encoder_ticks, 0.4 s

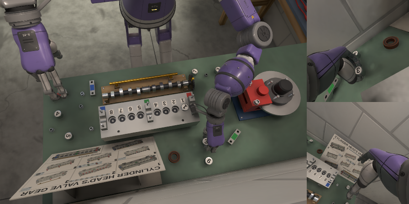R joints 24 115 21 115 104 -68 34, 427 -326 400, 0 0 -100, 100 0 0, 96, tips 15 -12 123, 23 106 124, 6 106 125, -9 40 66. L joints 81 31 -74 83 34 -63 57, 611 118 26, 0 0 -100, -100 0 0, 22, tips 15 -29 124, 24 -66 125, 6 -66 125, -10 -40 58. Torso joints 470. Base. Camera 720 -148 868, -35 9 -93, 18 98 3
2324,3361,2292,3356,3228,1273,2438,96,15,-12,123,23,106,124,6,106,125,-9,40,66,2971,2405,1203,2992,2439,1328,2699,22,15,-29,124,24,-66,125,6,-66,125,-10,-40,58,470,0,0,2048

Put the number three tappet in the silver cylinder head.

2325,3360,2291,3356,3227,1272,2438,96,15,-12,123,23,106,124,5,106,125,-9,40,66,3018,2423,1236,3076,2479,1230,2698,8,16,-47,118,22,-56,122,6,-58,122,-10,-41,57,470,0,0,2048
